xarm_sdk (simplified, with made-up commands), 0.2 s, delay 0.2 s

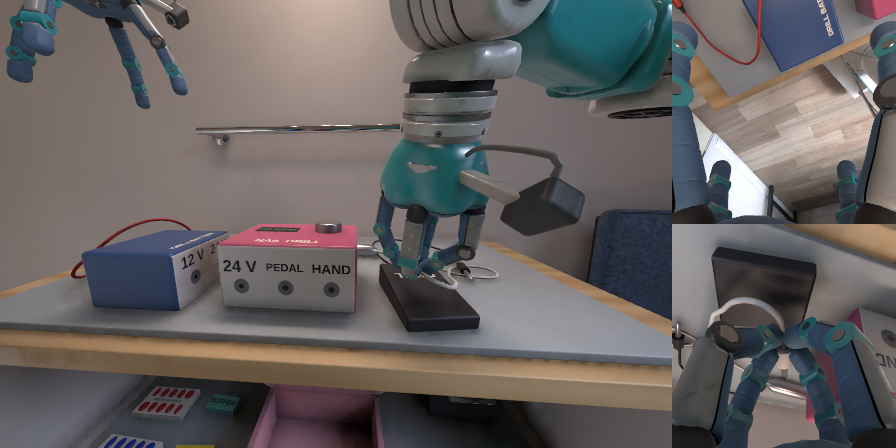R 365 -158 74, 31 -12 -94, 70 69 15, 10, tips 0 -9 121, 9 0 120, 0 14 124, -15 0 123. L 503 161 272, 0 0 -100, 0 -100 0, 126, tips 0 73 123, 73 0 123, 0 -73 123, -73 0 123. Base. Camera 169 -23 160, 95 -24 -19, -24 -97 0
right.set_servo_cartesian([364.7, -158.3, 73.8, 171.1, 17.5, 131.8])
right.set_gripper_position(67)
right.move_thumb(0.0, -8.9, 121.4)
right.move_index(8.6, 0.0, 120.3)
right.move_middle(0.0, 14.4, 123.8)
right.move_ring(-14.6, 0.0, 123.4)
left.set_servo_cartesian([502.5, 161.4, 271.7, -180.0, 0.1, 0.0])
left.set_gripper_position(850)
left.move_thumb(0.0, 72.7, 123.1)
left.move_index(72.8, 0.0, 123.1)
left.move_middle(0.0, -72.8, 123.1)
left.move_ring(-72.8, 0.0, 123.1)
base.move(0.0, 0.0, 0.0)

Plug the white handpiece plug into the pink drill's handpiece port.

right.set_servo_cartesian([309.9, -108.0, 61.2, 170.7, 17.3, 117.8])
right.set_gripper_position(0)
right.move_thumb(0.0, -0.8, 116.9)
right.move_index(-2.7, 0.0, 113.8)
right.move_middle(0.0, -5.7, 112.7)
right.move_ring(4.3, 0.0, 112.5)
left.set_servo_cartesian([502.5, 161.7, 272.0, -180.0, 0.1, 0.0])
